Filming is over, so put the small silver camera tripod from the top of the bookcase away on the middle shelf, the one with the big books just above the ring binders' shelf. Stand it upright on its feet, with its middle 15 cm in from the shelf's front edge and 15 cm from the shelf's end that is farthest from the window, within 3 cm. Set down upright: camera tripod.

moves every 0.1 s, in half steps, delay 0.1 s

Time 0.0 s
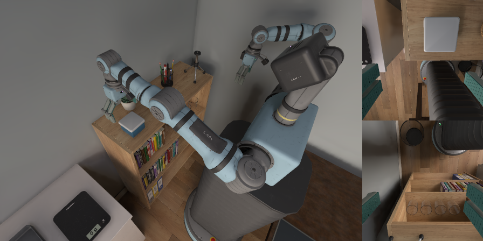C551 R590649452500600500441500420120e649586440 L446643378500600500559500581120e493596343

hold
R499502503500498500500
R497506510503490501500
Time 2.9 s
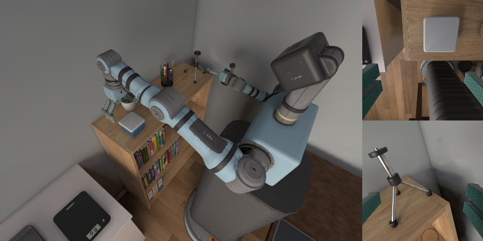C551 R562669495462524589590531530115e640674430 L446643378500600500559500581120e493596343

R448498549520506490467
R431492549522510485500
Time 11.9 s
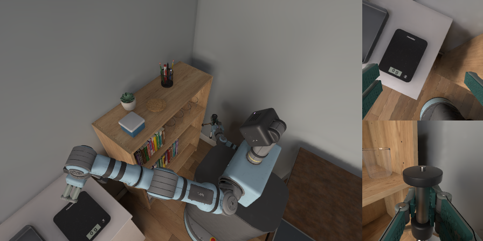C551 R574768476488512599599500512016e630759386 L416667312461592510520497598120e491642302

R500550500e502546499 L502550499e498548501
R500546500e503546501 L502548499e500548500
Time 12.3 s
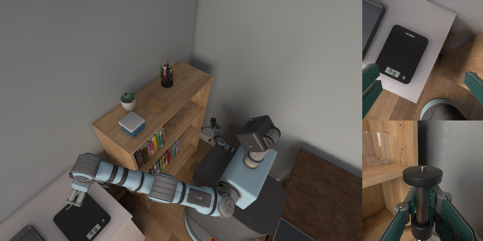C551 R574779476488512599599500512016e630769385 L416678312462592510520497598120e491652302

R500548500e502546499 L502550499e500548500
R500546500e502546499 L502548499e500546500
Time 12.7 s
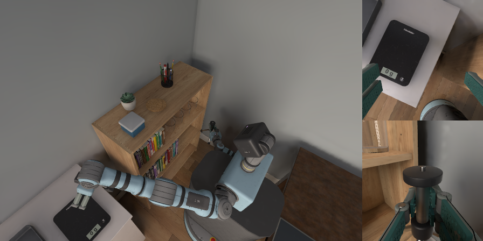C551 R574789476488512599599500512016e630779385 L416688312462592510520497598120e491662302

R500548500e502546499 L502548499e500548500
R499548498e502546499 L502550499e500548500
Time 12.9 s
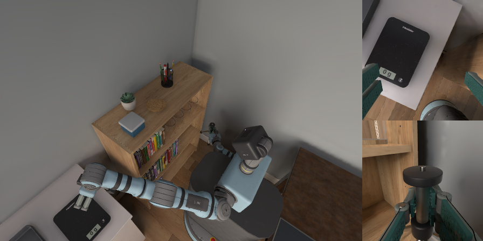C551 R574794476488512599599500512016e630784385 L416693312462592510520497598120e491667302

R499548498e502546499 L502550499e500548500
R500548500e502546499 L502548499e500548500
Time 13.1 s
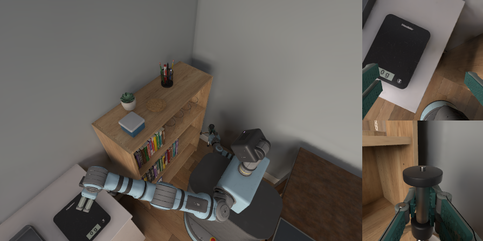C551 R574799476488512599599500512016e630789385 L416698312462592510520497598120e491672302

R500546500e503546501 L502546499e500546500
R500544500e503544501 L502546499e500546500
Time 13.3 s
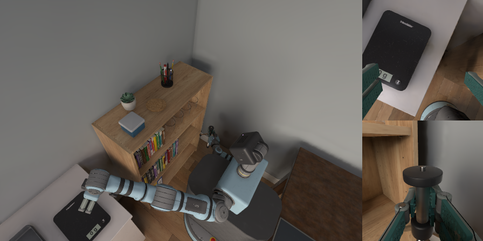C551 R574804476488512599599500512016e630794385 L416703312462592510520497598120e491677302

R500544500e503546501 L502546499e500546500
R500540500e503546501 L502542499e502544499
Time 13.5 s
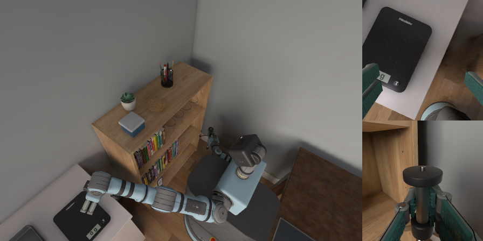C551 R574809476488512599599500512016e630799385 L416708312462592510520497598120e491682302

R500530500e503540501 L502530499e499542503
R502520499e503526501 L500520500e499530503
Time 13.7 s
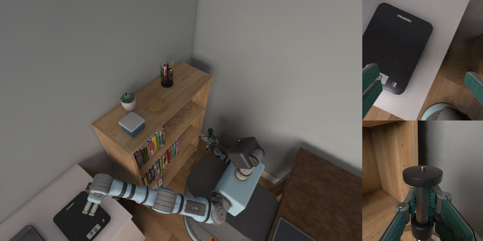C551 R574813476488512599599500512016e630804386 L416712312461592510520497598120e491687302

Re503512501 L500510500e498514501
R500502500
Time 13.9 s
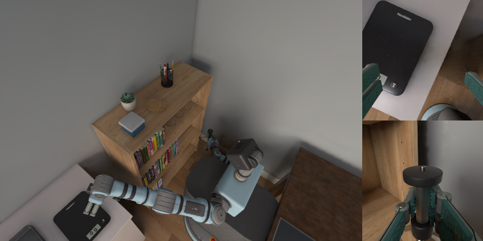C551 R574815476488512599599500512016e630807386 L416714312461591510520497598120e491691302

hold
hold
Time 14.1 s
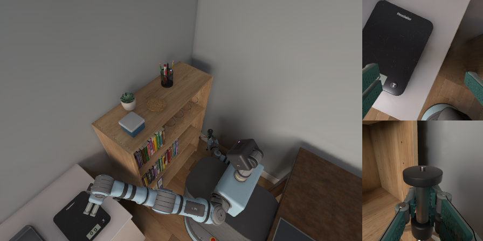C551 R574815476489512599599500512016e630808386 L416714312461591510520497598120e491691302

hold
R476502511500494500500
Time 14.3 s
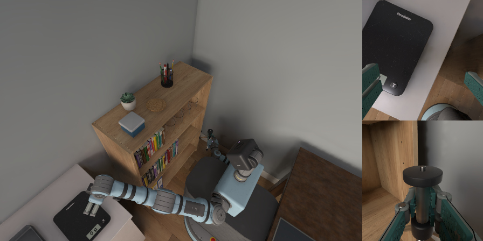C551 R574815476489512599599500512016e630807386 L416714312461592510520497598120e491691302

R450502525500488500500
R424502537500482500500
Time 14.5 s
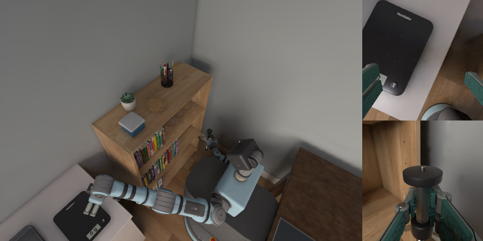C551 R571815478486511598599500514016e629808386 L416714312461591510520497598120e491691302

R413504541498478501500
R404504545498476501500
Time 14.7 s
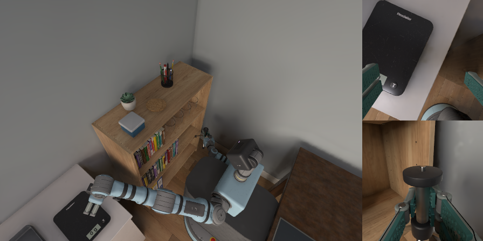C551 R563815482481511597598500519016e624809390 L416714312461592510520497598120e491691302

R399502549497474499500
R397502549497472499500
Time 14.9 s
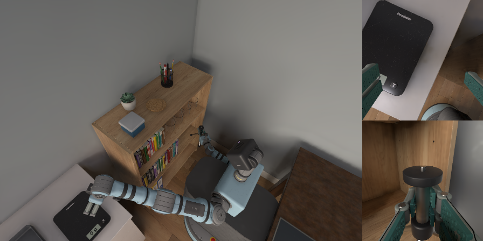C551 R552816487473511596596500527016e618809395 L416714312461591510520497598120e491691302

R399504549497472499500
R397504549498474501500
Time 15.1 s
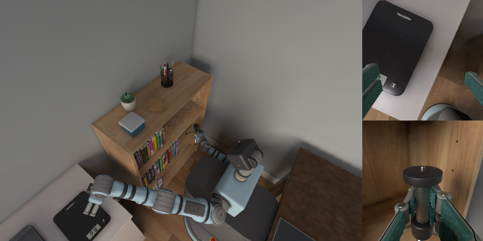C551 R541816492465511593593500536016e611808401 L416714312461591510520497598120e491691302

R398504547498474501500
R400506546497474499500
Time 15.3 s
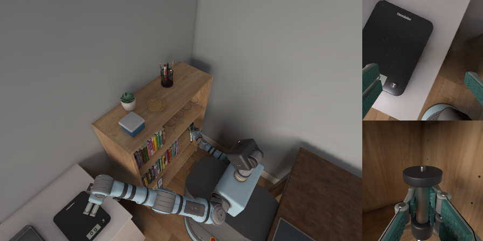C551 R531816498457511590590500543016e604807407 L416714312461591510520497598120e491691302

R409508542497476499500
R431510532497482499500
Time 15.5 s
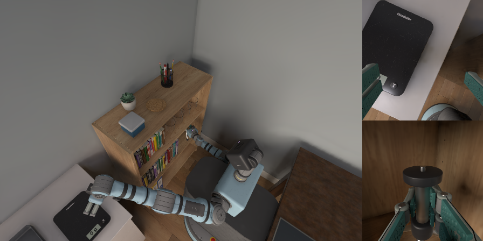C551 R521817503450511586586500551016e596803413 L416714312461591510520497598120e491691302

R449512523497486499500
R465512515497490499500
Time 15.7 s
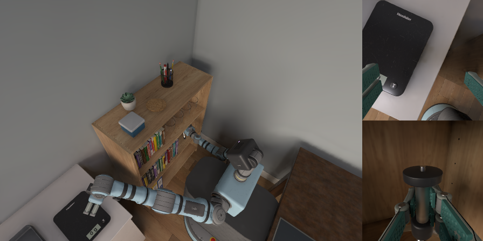C551 R514818506445511583583500555016e590800418 L416714312461591510520497598120e491691302

R478512510497494499500
R486512507
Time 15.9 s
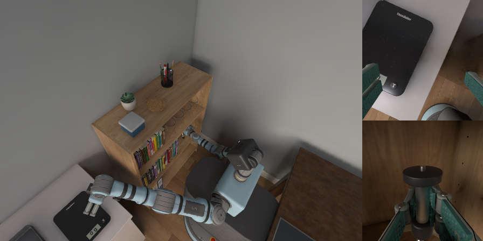C551 R511819507443511581582500558016e587797420 L416714312461591510520497598120e491691302

R489512504500498500500
R493510503500498500500
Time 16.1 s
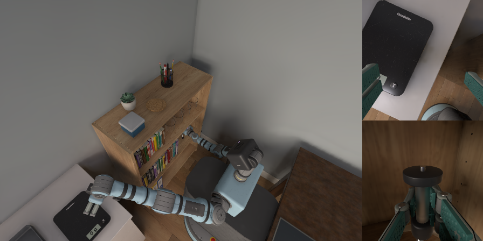C551 R510820508442512581581500558016e585796422 L416714312461591510520497598120e491691302

R494510502
R497510503
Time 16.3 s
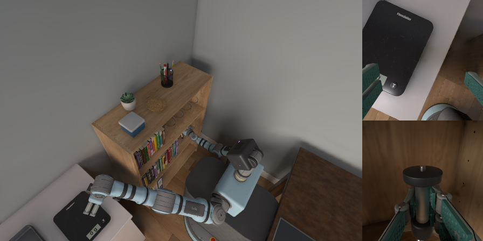C551 R509821508441512580581500559016e584795422 L416714312461592510520497598120e491691302

R496510501
R498512501
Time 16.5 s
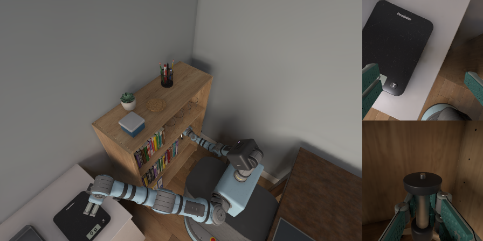C551 R509822508441511580581500559016e583794423 L416714312461592510520497598120e491691302

R499512498497498499500
R500510500
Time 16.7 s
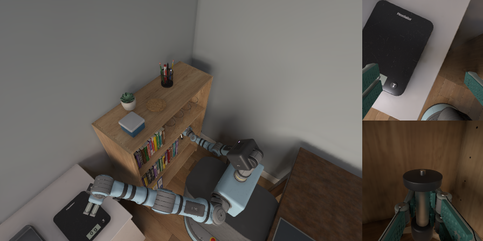C551 R509823508441512580581500559016e582793423 L416714312461592510520497598120e491691302

R500506500500500500500
R501506502
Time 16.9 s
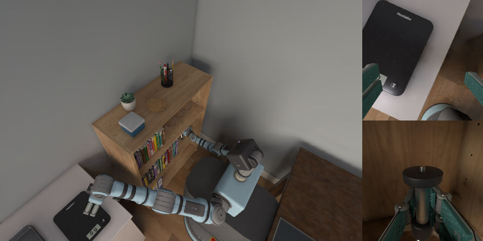C551 R508824508441512580580500560016e582793423 L416714312461592510520497598120e491691302

R500506500
R500504500
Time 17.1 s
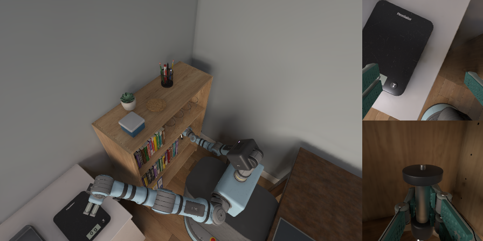C551 R508825508441512580580500559016e581792424 L416714312461592510520497598120e491691302

hold
hold
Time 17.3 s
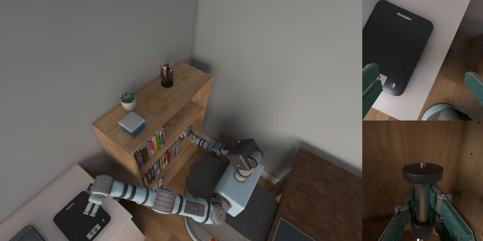C551 R508825508441512580580500559016e581792424 L416714312461592510520497598120e491691302

R500500500500500500540
R500500500500500500540
R500500500500500500540
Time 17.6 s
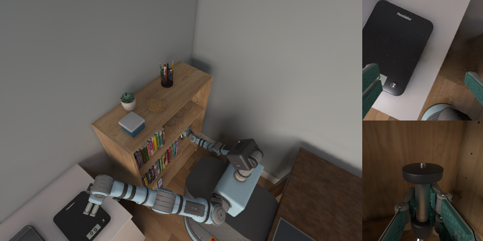C551 R508825508441512580580500559016e581792424 L416714312461592510520497598120e491691302

R500500500500500500540
R500500500500500500533
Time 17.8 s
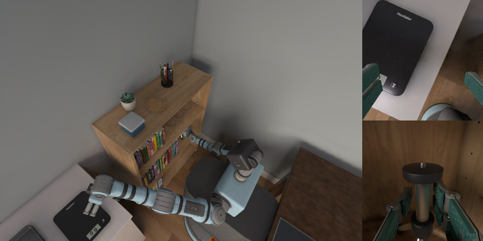C551 R508825508441512580580500559043e581792424 L416714312461592510520497598120e491691302

hold
hold
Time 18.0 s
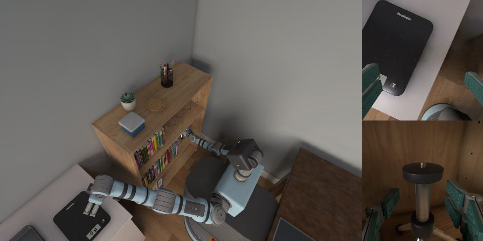C551 R508825508441512580580500559076e581792424 L416714312461592510520497598120e491691302

R503500497
R508498493
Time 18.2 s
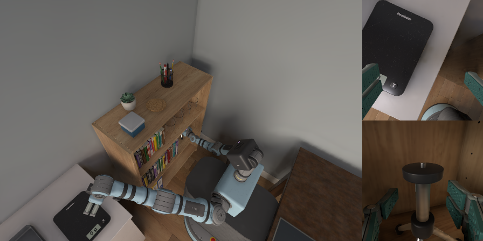C551 R508825508441512580580500559075e581792424 L416714312461592510520497598120e491691302

R511498489
R510498488
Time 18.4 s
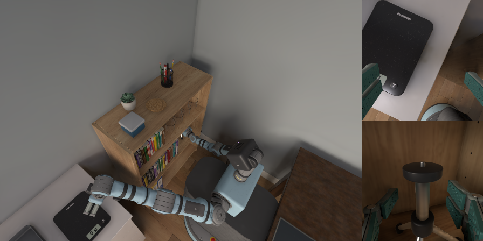C551 R509825507441512580581500559075e582793423 L416714312461592510520497598120e491691302

R513498482
R515498477
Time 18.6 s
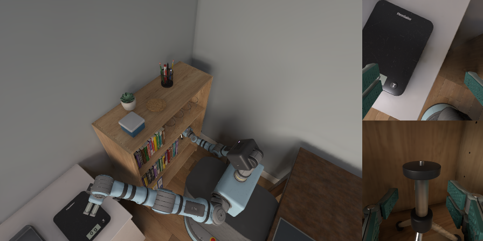C551 R510825506441512580580500559075e584795422 L416714312461592510520497598120e491691302

R518496474
R520494473
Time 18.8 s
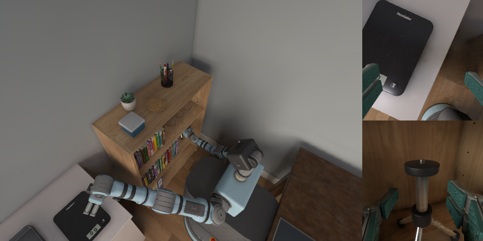C551 R512825504441513580580500559076e587797419 L416714312461592510520497598120e491691302

R523494470
R525494465
